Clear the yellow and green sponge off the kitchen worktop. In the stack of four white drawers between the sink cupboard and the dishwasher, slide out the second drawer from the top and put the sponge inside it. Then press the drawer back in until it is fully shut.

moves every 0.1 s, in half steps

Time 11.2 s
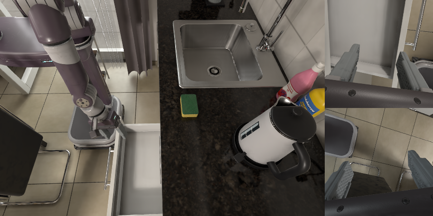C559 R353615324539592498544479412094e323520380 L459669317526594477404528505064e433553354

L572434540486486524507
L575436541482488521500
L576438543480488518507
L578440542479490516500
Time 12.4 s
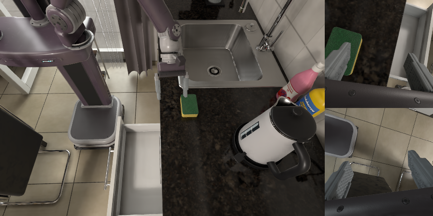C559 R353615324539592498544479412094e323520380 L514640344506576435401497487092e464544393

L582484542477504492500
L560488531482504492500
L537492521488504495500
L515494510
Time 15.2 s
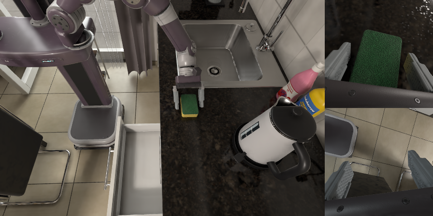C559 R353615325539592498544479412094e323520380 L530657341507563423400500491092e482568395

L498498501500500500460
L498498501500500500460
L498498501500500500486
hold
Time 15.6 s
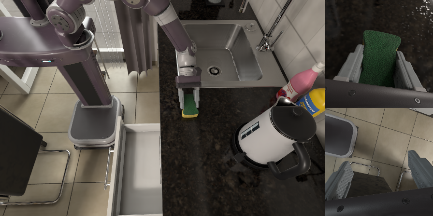C559 R353615325539592498544479412094e323520380 L530657341507564423400500491050e482568395

hold
hold
hold
L497482504
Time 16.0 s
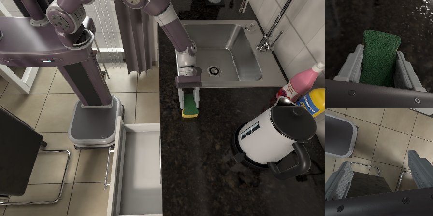C559 R353615325539592498544479412094e323520380 L530656341507564423400500491050e482568395

L494464506
L479442500
L459430493
R496498502 L432448476
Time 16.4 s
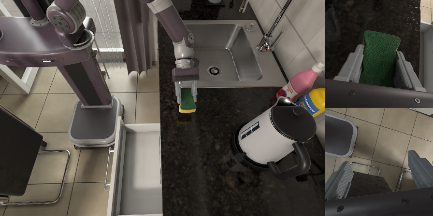C559 R353615325539592498544479412094e323520380 L525644340508563423400501490050e476558396

L410476460
L403492455
L402500454
L402506451
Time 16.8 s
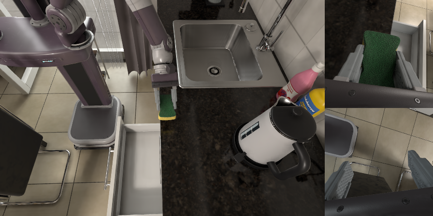C559 R353615325539592498544479412094e323520380 L503643330508564423400500490050e465549390

L404512450
L410526449
L418542447
L432560446
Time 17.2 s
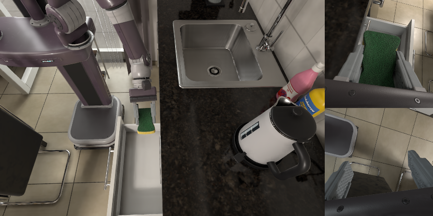C559 R353615325539592498544479412094e323520380 L485651319507564423400500491050e457551382

L446576447
L465586453
L479592457
L490598460
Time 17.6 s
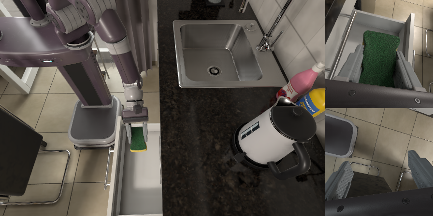C559 R353615324539592498543479412094e323520380 L478671308506564423400500492050e457566370

L495600462499498498500
L496600463
L496598463
L496598463
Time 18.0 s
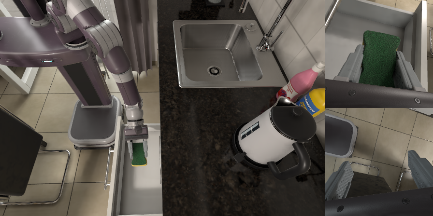C559 R353615324539592498543479412094e323520380 L477693299507564423400500491050e459588361

L497598465
L499596469
L501592472
L501586472
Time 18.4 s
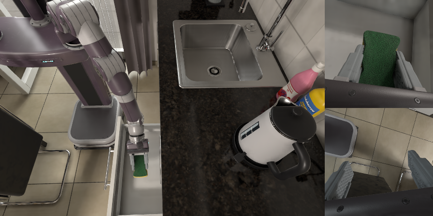C559 R353615324539592498543479412094e323520380 L477714291507563423400500491050e458610357

L501580477
L500562484
L501542490
L502526495
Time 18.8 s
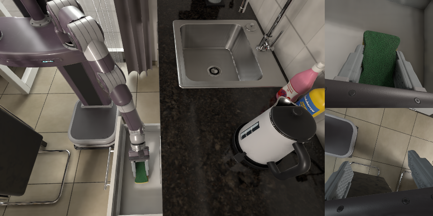C559 R353615324539592498544479412094e323520380 L477727288507563423400500491050e456627356

L499516498500500500530
hold
hold
hold
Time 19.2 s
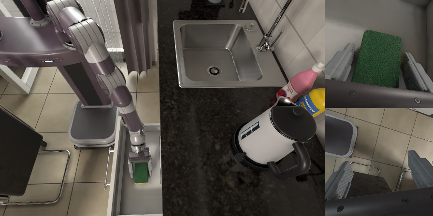C559 R353615324539592498544479412094e323520380 L477728287507564423400500491080e455630357

hold
hold
hold
L498482505
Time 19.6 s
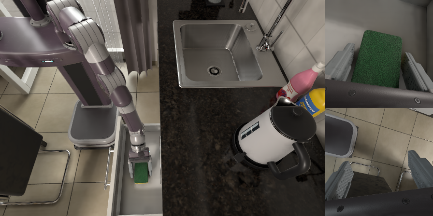C559 R353615324539592498544479412094e323520380 L477728288507564423400500491080e455630357

L499464510
L497440515501500502500
L493424517505500502486
L487424514518500504500
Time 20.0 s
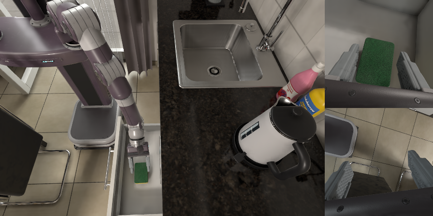C559 R353615325539592498544480412094e323520380 L477715291507566426400500490066e457615356

L479432512530502509487
L471436509534502509500
L465436508535504501486
L453442510536504494500
